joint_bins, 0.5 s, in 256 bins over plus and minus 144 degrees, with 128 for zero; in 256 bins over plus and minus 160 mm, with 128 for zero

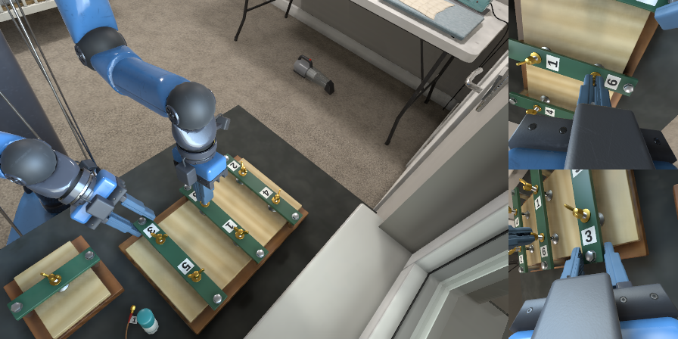R joints -37 4 90 6 -47 36, 503 124 912, 53 50 -68, 14 -85 -52, 33. L joints 5 12 98 0 -100 -81, 540 252 949, 17 1 -98, -96 -23 -17, 4. Torso joints 776. Base. Camera 823 53 1521, -39 46 -80, 62 77 14

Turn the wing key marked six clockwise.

128 128 128 128 128 128 118 128 128 128 128 128 128 118 128 128 128 128
